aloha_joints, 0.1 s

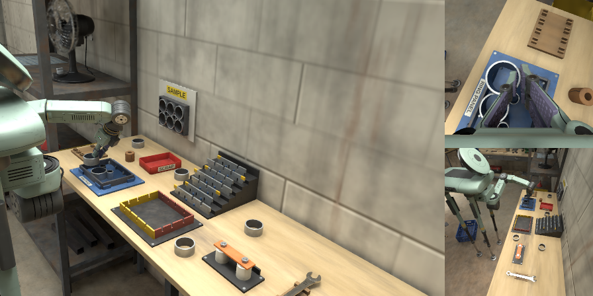R joints -90 112 81 115 95 111 -133, 560 340 78, -15 56 -82, 94 34 6, 5. Torso joints 573. Camera -44 -997 697, 65 67 -37, 74 -67 7
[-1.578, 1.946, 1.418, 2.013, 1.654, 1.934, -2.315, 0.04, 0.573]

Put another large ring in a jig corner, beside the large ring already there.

[-1.577, 1.939, 1.426, 2.018, 1.658, 1.929, -2.320, 0.00, 0.573]
